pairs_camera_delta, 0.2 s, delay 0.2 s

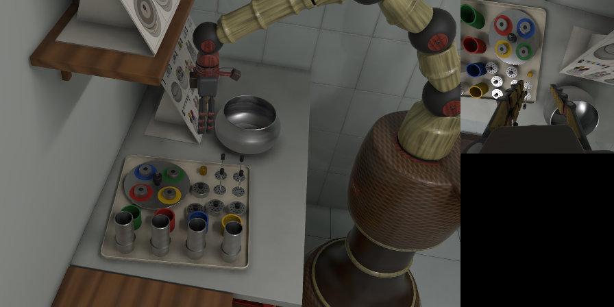R -76 -99 1496, -7 72 69, -12 -70 71, 62. Camera 1168, 9 -72 -69

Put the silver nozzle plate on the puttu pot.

position x=-76 y=+64 z=-14 rotation rx=-0.2 ry=-0.4 rz=+0.4 grip=-12
